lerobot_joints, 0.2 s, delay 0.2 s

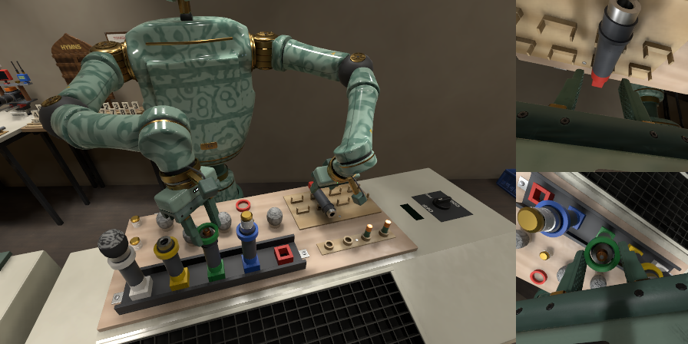R joints 82 11 -78 69 104 -100 41, 568 -25 158, 14 14 -98, 71 -71 0, 46. L joints 88 45 -111 78 145 -112 67, 409 321 68, -53 0 -85, 0 -100 0, 51. Torso joints 409. Base. Camera 902 18 523, -80 17 -58, 23 97 -4
{"right_j1.pos": 82.3, "right_j2.pos": 11.5, "right_j3.pos": -78.0, "right_j4.pos": 68.8, "right_j5.pos": 104.4, "right_j6.pos": -100.1, "right_j7.pos": 41.4, "right_grip.pos": 41, "left_j1.pos": 88.1, "left_j2.pos": 44.7, "left_j3.pos": -110.8, "left_j4.pos": 77.7, "left_j5.pos": 144.7, "left_j6.pos": -111.9, "left_j7.pos": 66.6, "left_grip.pos": 46, "t1.pos": 409.4, "forward.pos": 0.0, "left.pos": 0.0, "turn_left.pos": 0.0}

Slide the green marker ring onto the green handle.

{"right_j1.pos": 81.3, "right_j2.pos": 11.4, "right_j3.pos": -78.2, "right_j4.pos": 68.5, "right_j5.pos": 103.1, "right_j6.pos": -99.0, "right_j7.pos": 40.7, "right_grip.pos": 32, "left_j1.pos": 88.1, "left_j2.pos": 44.7, "left_j3.pos": -110.8, "left_j4.pos": 77.7, "left_j5.pos": 144.7, "left_j6.pos": -111.9, "left_j7.pos": 66.6, "left_grip.pos": 46, "t1.pos": 409.4, "forward.pos": 0.0, "left.pos": 0.0, "turn_left.pos": 0.0}
